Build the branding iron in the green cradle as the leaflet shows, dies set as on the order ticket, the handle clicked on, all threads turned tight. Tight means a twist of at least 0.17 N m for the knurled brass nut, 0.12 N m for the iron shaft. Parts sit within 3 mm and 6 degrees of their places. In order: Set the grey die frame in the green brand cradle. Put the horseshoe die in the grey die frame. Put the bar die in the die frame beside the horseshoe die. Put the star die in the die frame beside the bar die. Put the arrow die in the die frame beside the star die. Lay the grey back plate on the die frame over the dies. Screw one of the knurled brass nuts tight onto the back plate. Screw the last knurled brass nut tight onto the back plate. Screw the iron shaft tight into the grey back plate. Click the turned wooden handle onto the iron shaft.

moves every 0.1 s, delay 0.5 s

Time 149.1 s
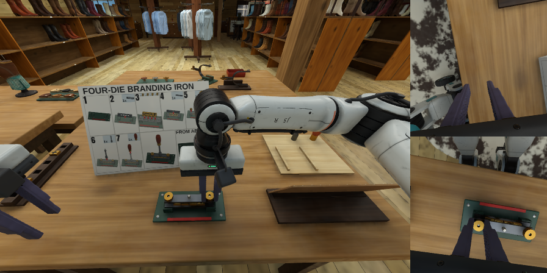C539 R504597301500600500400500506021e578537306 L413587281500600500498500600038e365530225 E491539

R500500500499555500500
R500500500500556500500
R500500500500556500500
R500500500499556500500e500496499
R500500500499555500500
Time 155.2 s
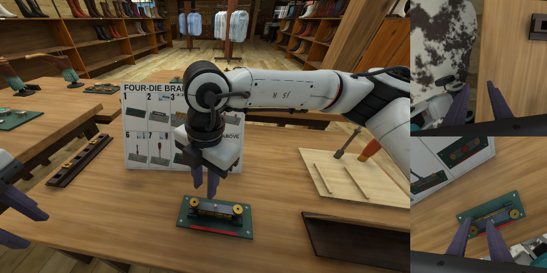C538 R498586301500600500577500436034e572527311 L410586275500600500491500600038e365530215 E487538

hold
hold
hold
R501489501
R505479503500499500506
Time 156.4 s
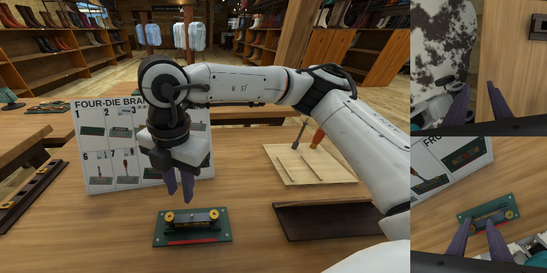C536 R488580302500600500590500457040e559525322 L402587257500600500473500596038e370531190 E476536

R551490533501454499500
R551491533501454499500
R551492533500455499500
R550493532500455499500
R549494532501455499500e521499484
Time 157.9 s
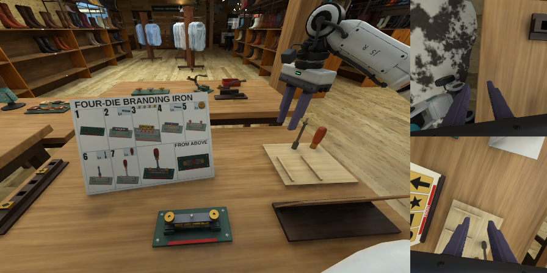C536 R567564352499600499472500596040e611529300 L402587257500600500473500596038e370531190 E476536

R518504514
R507502507502498498500
R501500503
hold
hold
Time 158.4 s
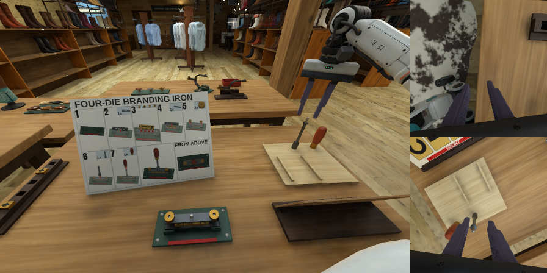C536 R595563369499600499414499551040e609526302 L402587257500600500472500596038e370531190 E476536

hold
hold
R499500501
hold
hold
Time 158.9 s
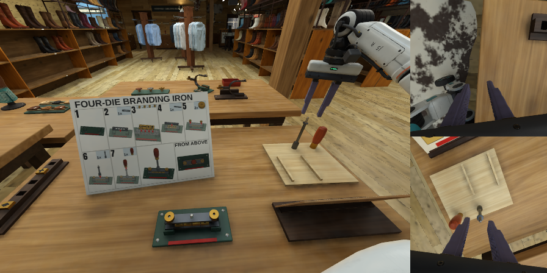C536 R600564372500600500412500547040e607526303 L402587257500600500473500596038e370531190 E476536

hold
R498507499499501501500e504498498 Le500494499
R497515499
R498522499
R500525499
R500519500
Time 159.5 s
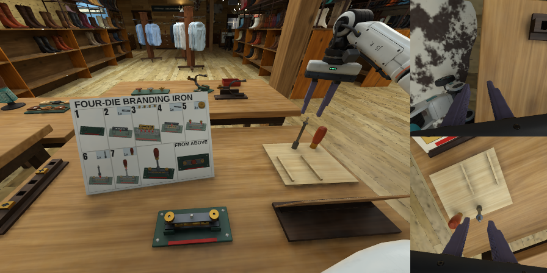C536 R600564373500600500412500547040e607525304 L402587257500600500473500596038e370531190 E476536

R501513500500500500468
R500507500
R500504500
hold
hold
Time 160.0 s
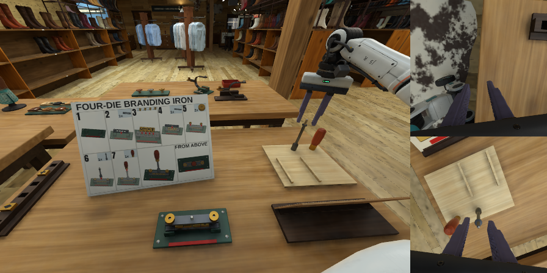C536 R599574372500600499412500547040e610530302 L402589257500600500473500596038e370532189 E476536

hold
hold
hold
hold
hold
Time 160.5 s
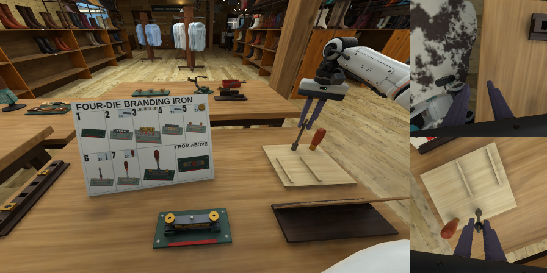C536 R599579372500600499412500547019e611531301 L402589257500600500473500596038e370531189 E476536

hold
R501500499
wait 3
R499489499
R495479497500499500500
R480476486500495500500
R464479474500489500500
R454483467500481500500
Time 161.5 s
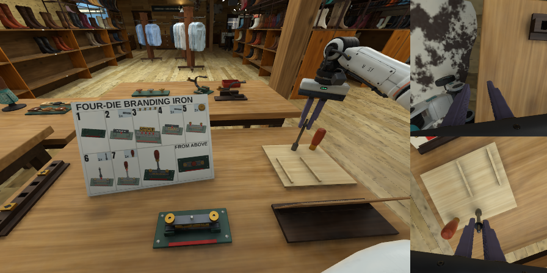C536 R599579372499600500412500547017e611531301 L402589257500600500473500596038e370531189 E476536

R451486465499473501500
R450489464499470501500
R449491464499469501500
R449492463499468500500e494494505
R449493463499468500500e491491507
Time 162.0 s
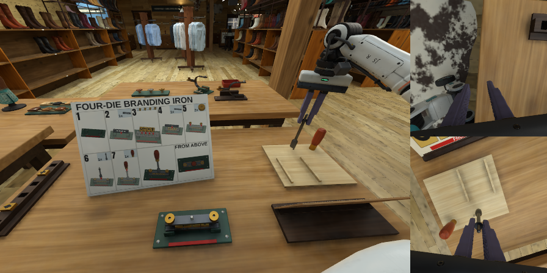C536 R591570366500600500408500540017e612530300 L402589257500600500473500596038e370531189 E476536

R448494463499469501500e487490510
R448494464499469501500
R449495464499468501500
R449496463499468501500
R448497463499469501500
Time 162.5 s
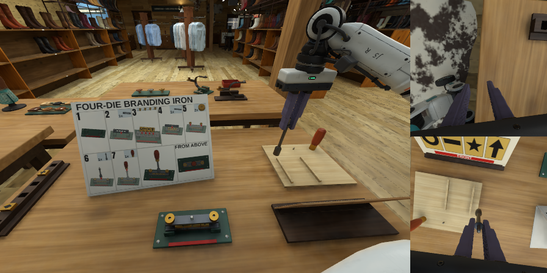C536 R564565348501600500401501487017e612529300 L402589257500600500473500596038e370531189 E476536

R448497463499469501500e465486518
R448498463499469500500e461484517
R449498464500469501500
R449499464500469501500
R449501463499470501500
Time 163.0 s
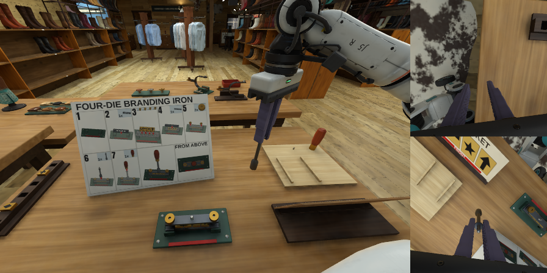C536 R537562328501600500425500434017e602524307 L402589257500600500473500596038e370531189 E476536

R451503465499475500500e448492509
R456505469499481501500e453492504
R468507477500489501500
R481508487
R491505494
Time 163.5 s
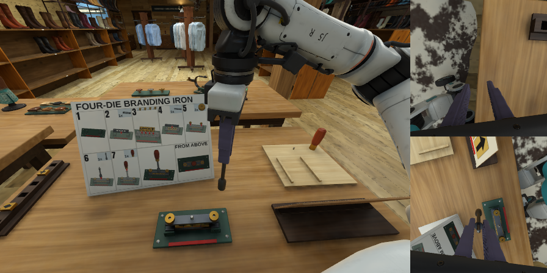C536 R512561311501600500467500405017e580517316 L402589257500600500473500596038e370531190 E476536

hold
hold
hold
R505501501
R510504501
